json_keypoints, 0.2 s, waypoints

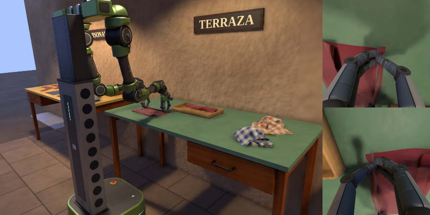R 569 -92 817, 0 0 -100, -100 -4 0, 0, tips 0 -10 145, 12 4 147, -12 5 147. L 561 150 818, 0 0 -100, 100 4 1, 0, tips 0 8 146, 12 -5 147, -12 -5 147. Base. Camera -742 -1417 1355, 67 70 -26, 72 -70 -4
{"right": {"points": [568.6, -92.1, 937.2, 579.1, -91.6, 817.2, 559.2, -92.4, 817.1], "thumb": [0.0, -9.9, 145.3], "index": [11.5, 3.8, 146.5], "middle": [-11.5, 4.9, 146.7]}, "left": {"points": [560.2, 150.2, 937.9, 570.8, 150.7, 817.9, 550.8, 150.0, 817.8], "thumb": [0.0, 8.2, 145.9], "index": [11.5, -5.4, 147.0], "middle": [-11.5, -4.5, 147.4]}, "base": [0.0, 0.0, 0.000]}

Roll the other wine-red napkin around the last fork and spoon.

{"right": {"points": [568.4, -92.9, 934.3, 578.5, -92.5, 814.3, 558.5, -93.2, 814.3], "thumb": [0.0, 8.7, 135.8], "index": [11.5, -8.8, 139.5], "middle": [-11.5, -10.7, 139.2]}, "left": {"points": [559.8, 150.1, 936.2, 570.0, 151.0, 816.2, 549.8, 150.2, 816.2], "thumb": [0.0, -13.0, 134.3], "index": [11.5, 10.4, 139.2], "middle": [-11.5, 12.3, 138.5]}, "base": [0.1, 0.1, 0.000]}
